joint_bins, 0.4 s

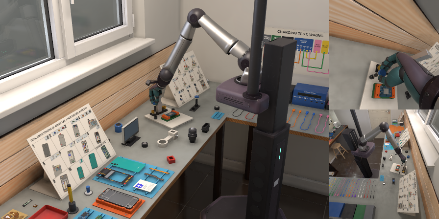R joints -11 58 11 97 73 -29 -49, 598 132 127, 0 0 -100, 96 -29 0, 19, tips 16 29 124, 24 62 125, 5 63 125, -10 43 56, -22 42 51. Torso joints 807. Base. Camera -903 1639 1053, 62 -66 -42, -73 -68 -1

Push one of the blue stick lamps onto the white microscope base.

127 132 127 125 129 128 126 10 127 129 128 128 128 128 128 128 128 128 128 128 128 128 128 128 128 128 128
